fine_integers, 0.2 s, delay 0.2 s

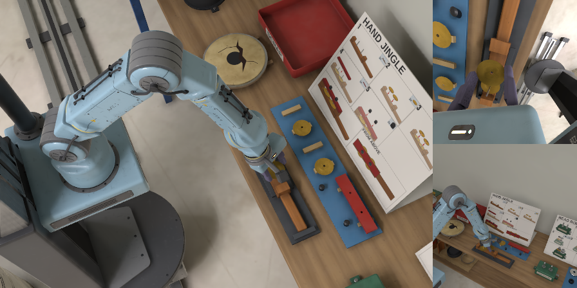R 480 -237 78, 16 -29 -94, -88 -47 0, 49. Camera 253 -792 1454, 9 45 -89, 92 -38 -10
48009,-23701,7849,25230,-15153,4293,4947

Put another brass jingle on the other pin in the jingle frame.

47950,-23626,5465,25219,-15166,4299,4659
